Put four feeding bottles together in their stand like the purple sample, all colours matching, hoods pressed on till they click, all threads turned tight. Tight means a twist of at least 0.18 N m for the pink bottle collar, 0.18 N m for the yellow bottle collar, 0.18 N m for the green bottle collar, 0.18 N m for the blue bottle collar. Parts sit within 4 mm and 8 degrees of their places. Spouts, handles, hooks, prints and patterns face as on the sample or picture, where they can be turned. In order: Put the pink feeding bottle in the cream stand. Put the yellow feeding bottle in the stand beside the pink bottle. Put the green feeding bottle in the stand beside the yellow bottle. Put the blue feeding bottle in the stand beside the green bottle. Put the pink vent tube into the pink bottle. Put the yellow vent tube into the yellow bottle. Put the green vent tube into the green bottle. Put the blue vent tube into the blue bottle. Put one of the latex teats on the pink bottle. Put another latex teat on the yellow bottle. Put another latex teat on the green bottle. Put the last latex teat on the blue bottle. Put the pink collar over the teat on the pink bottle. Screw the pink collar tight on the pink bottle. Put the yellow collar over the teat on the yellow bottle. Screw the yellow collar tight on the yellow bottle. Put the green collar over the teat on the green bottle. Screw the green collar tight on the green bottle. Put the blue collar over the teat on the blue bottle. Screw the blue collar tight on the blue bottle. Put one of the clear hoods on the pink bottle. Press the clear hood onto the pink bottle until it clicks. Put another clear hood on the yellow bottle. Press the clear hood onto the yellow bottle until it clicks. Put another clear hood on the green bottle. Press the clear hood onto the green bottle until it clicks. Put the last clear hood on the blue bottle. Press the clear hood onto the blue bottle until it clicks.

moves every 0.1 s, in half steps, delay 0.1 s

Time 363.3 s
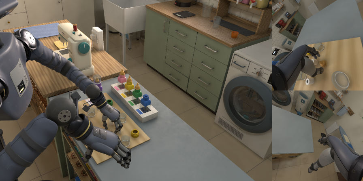C535 R482649377500600500600500506096t515488623i521606624m504606625r487607622l472604602e403641333 L476729493500600500407500537041t514481625i524426625m506426625r490460566l479461559e408686569

L499534498t501494500i500505500m500505500
L500524500i500505500m500505500
L500512500t500495500i500505500m500505500
Lt500495500i500505500m500505500
Lt500495500i500505500m500505500
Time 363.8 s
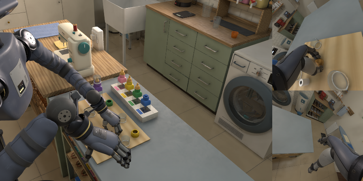C535 R482649377500600500600500506096t515488623i521606624m504606625r487607622l472604602e403641333 L476737493500600500407500537029t515476625i524431625m506432625r490460566l479461559e406688568

Lt500495500i500505500m500505500
Lt500498500i500505500m500501500
Lt500500499i500505500
L500498500500498500500t500495499i500501500m500503499
L500486500t500490498i499502499m500505499r500500499l500500499
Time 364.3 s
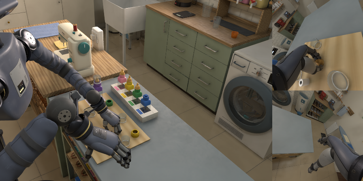C535 R482649377500600500600500506096t515488623i521606624m504606625r487607622l472604602e403641333 L476737493500600500407500537021t515472625i524438626m506435626r490460566l479461559e406688568

L500468500500496500500t501488497i499502498m500505498r500500497l500500497
L502440504500494500500t501492498i499504498m500503498
L506418508500492500500t501492498m500504498r500500497
L518412520500490500500t500493498i499505499r500500497l501499497e530470513
L532414531500490500500t500492498
